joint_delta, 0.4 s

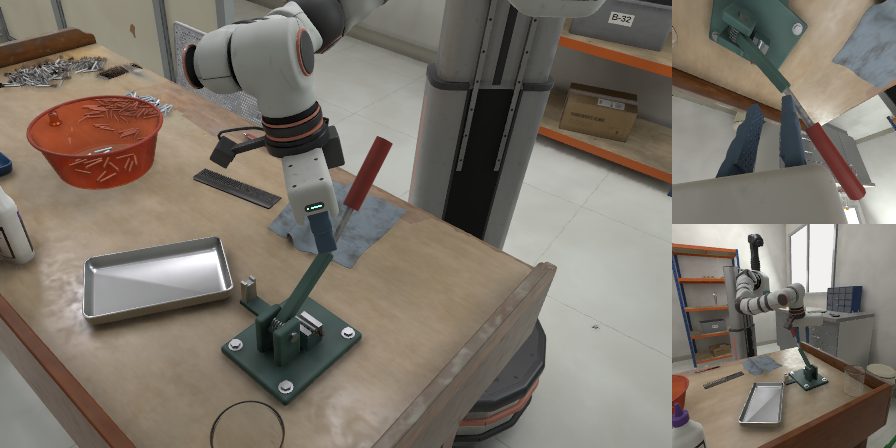R joints 27 51 68 -121 104 69, 433 -370 170, 4 24 -97, -99 -10 -6, 29. Torso joints 780. Camera 946 -400 578, -78 7 -62, 6 100 4

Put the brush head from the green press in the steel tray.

R594364382256437807486
